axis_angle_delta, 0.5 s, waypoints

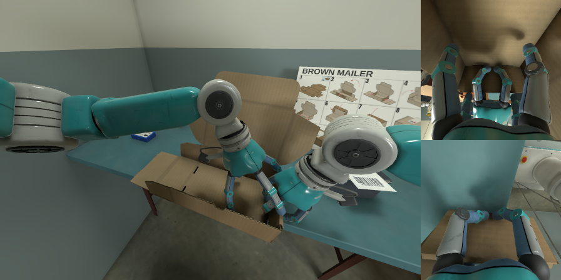R 387 -43 797, 3 27 -96, -76 63 15, 16, tips 0 -14 119, 13 0 119, 0 15 118, -13 0 118. L 381 4 847, 1 -45 -89, 69 65 -32, 124, tips 0 73 123, 72 0 123, 0 -65 126, -69 0 124. Base. Head 21 35. Camera 159 31 1118, 77 29 -57, 35 -94 0

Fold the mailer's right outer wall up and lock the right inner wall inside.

right position: 0.0 -0.1 -0.1; rotation: 0.94 -0.25 0.24 0.5; gripper: 0.2; thumb: 0.0 -0.2 0.1; index: -0.9 0.3 -0.5; middle: 0.1 -0.6 -0.3; ring: 0.6 0.3 -0.3
left position: 0.1 0.7 0.2; rotation: 1.00 -0.06 0.00 1.1; gripper: 12.6; thumb: 0.0 -0.1 0.0; index: 0.0 0.0 0.0; middle: 0.0 -0.7 -0.3; ring: -0.4 0.0 -0.2
base: 0.0 0.0 0.0
head: 0.0 0.1
